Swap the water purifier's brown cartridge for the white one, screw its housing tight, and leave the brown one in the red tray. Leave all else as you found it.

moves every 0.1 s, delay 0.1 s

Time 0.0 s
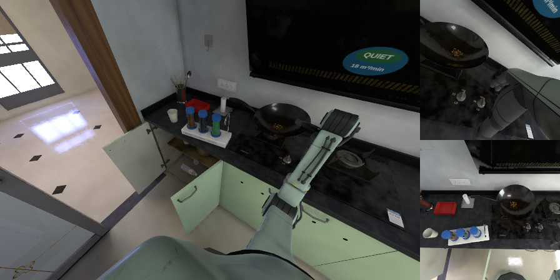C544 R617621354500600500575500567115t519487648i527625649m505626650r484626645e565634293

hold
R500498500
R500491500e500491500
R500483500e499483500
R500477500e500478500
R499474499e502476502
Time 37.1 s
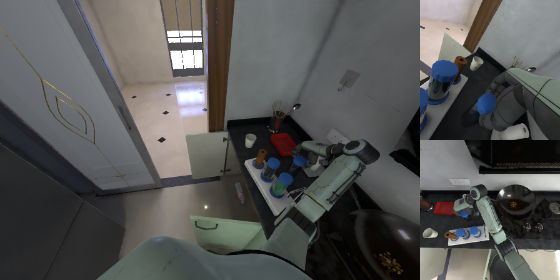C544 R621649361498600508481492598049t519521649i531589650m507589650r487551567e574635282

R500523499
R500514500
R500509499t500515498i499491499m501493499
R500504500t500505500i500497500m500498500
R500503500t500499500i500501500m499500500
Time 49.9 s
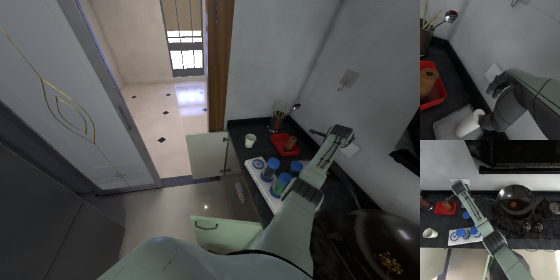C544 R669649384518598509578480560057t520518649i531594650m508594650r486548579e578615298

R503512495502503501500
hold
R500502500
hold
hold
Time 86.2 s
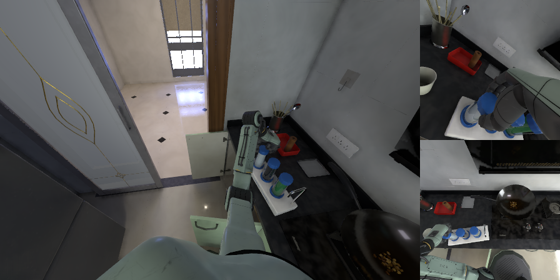C544 R579648380500600500600500508054t520519649i531591650m508592650r487551568e531640305

R500500500500478500500t501496500i500503500m500503500
R500500499500467500500t500495500i500506500m500506500r500499504
R500500499500458500500t500497500m500505500r500499506
R500500499501455501500r500499506
R500500500501455501500r500499506
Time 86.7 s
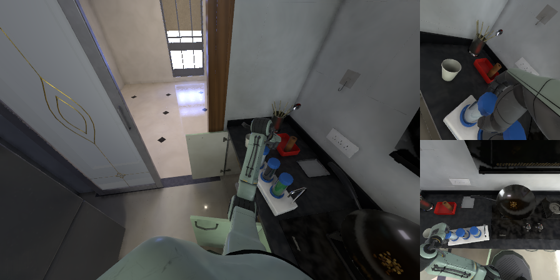C544 R578648380501600499578500562064t520514649i531597650m508598650r487550572e534646298

R501500500501455500500r500499506
R501500499500456501500r500499505
R501500499500456501500
R501500500501454501500
R500499500501454502500
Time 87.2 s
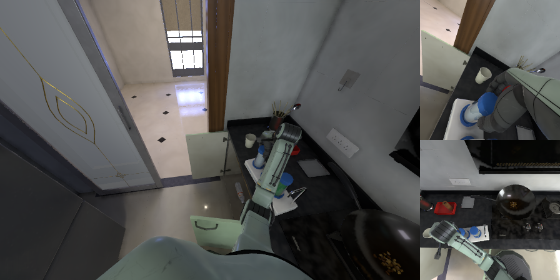C544 R579648380501600499504500600064t520514649i531598650m508598650r487549580e546646292

R500499500500455502500
R501500500500456501500
R501499500500464501500
R501499500500474501500t500501500i500499500m500499500
R500499499500484501500t500504500i500495500m500495500
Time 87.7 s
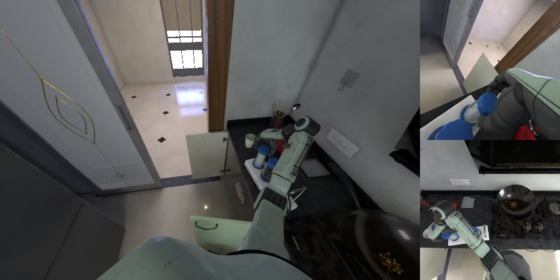C544 R579648380500600500433500574064t520514649i531598650m508598650r487549580e558633299

R500499499500492501500t500508500i500492500m500492500
R500500500500497500500t500510500i500495500m500495500
Rt500504500i500494500m500495500
Rt500506499i499496499m500496499r500500499
Rt501517496i499490498m500491497r500500496
Rt502529493i498486497m500487496
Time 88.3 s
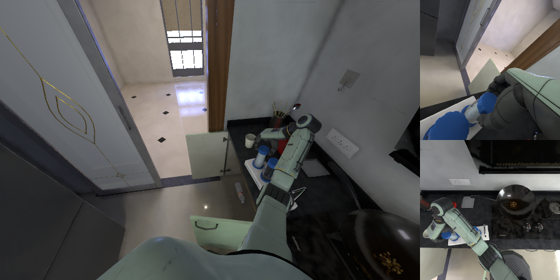C544 R579648380500600500425500566051t520520649i531590650m508590650r487549579e561629301

Rt502529493r500500496
R500499500500502500500t502530493i499485497m500486496r500500497
R500499500500509500500t502528494r500500497
R500499500500518500500t502527494i499486498m500487497r500500497
R500500500500529500500t502526495i498487498r500501497
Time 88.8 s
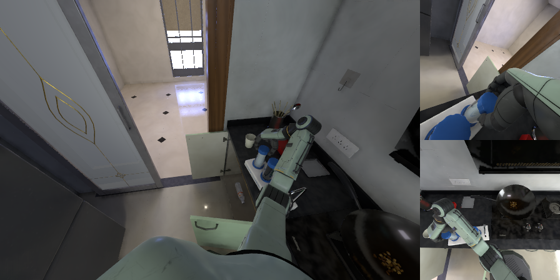C544 R579648380500600500431500573049t520521649i532589650m508590649r487549573e560631300

R500500500500537500500t502524495i498488498m499488497r500501497
R499500500500541500500t502523495i498489498m499489497r500501497
R499500500500543499500t502521496m499490497r500501497
R500500500500541499500i499490498
R500500500500537500500t502520496r499502499
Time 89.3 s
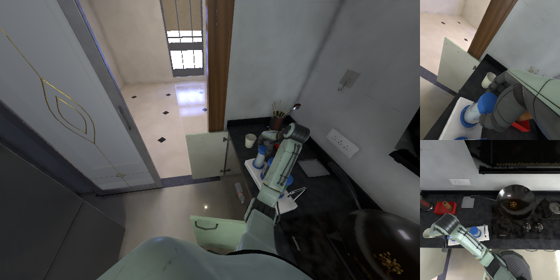C544 R579648380500600500490500600049t519521649i531589650m508590650r487550569e550644293

R500500500499529500500m500491498
R500500500499522499500
R500500499499520499500
R500500499500519499500t504521496m500490497
R501500499500519500500
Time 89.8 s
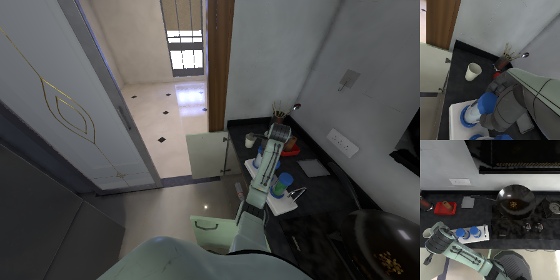C544 R579648380500600501546500589049t518521648i532589650m508590650r486552568e542648292

R501499499499520500500
R501500500499520500500
R500500500499519499500t506522496i498489498
R500499499499515499500
R501499499500510500500t509522496m499489497
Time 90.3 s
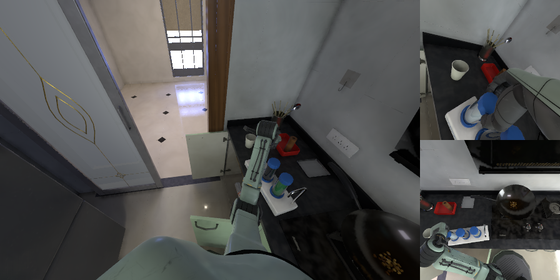C544 R579649380500600500574499568049t514522648i532588650m509591649r486552568e537647295

R501500499500498500500t512521496i497490498m499488497 B500500500
Rt514522496
hold
R500500500
Rt513522496
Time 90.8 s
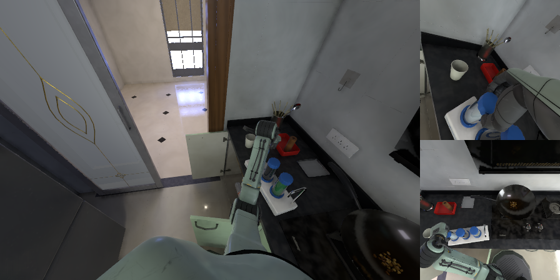C544 R579649380501600501573499568049t516521648i532588650m509590649r486552568e536647295

Rt510517498i497492499m499491498
R500500500500500500500t503506500i499497500m500497500
R500500500500499500500t500499500i500501500m500501500
hold
R500498500i500501500m500501500
R500491500t501500500i500501500m500501500
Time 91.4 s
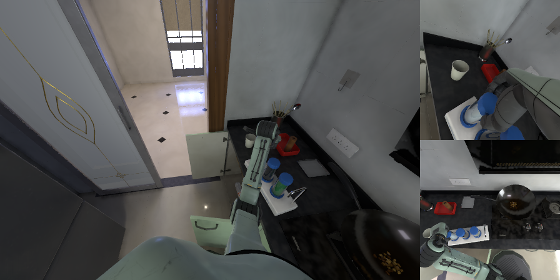C544 R579649380501600501572499570052t515519648i532590650m509592650r486552568e536647295

R500483499500502500500t500498500i500503500m500503500
R499475498t501494500i500507500m500506500r500498503
R497470495501501499500t502491500i499510500m500509500r501497507
R492472485502498497500t503492500i499509500m500508500r501497508
R487477474504495496500i499505500m500504500r500499507
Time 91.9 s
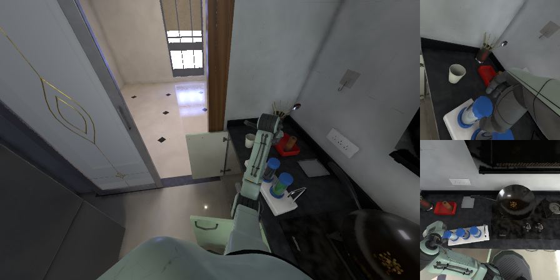C544 R578638379501600502573498568065t516514648i532597650m509598650r486550571e537644299

R484483464506493494500t502499500i499502500r500500505
R482488459507492493500r500500503
R482493460507492494500
R483496465506493495500
R488497473504495497500r500500501
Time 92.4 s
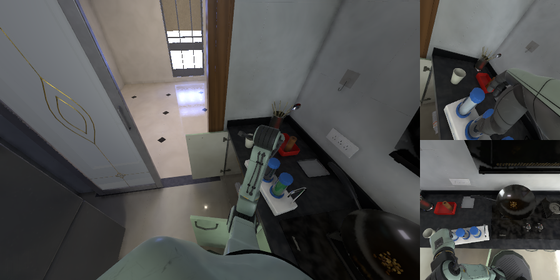C544 R570629361512598515563481575073t519510648i531602650m509602650r487549579e533653288

R492497482502496498500
R496499491501498499500
hold
R500500500
hold
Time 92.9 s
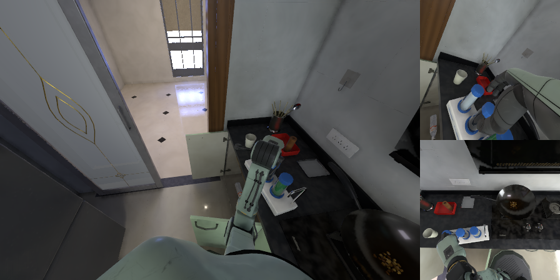C544 R566628353515597521558474578073t519510648i531602650m509602650r487549580e531658280

R500500500
hold
hold
hold
hold
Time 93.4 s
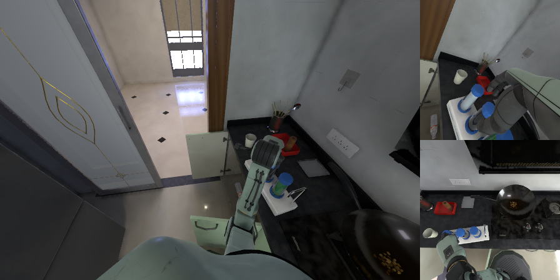C544 R566628353515597521558475578073t519510648i531602650m509602650r487549580e531658281

hold
hold
hold
hold
hold
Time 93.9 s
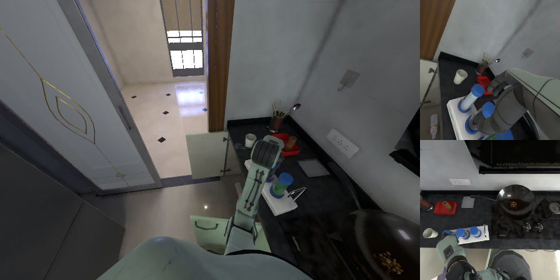C544 R566628353515597521558475578073t519510648i531602650m509602650r487549580e531658281

done
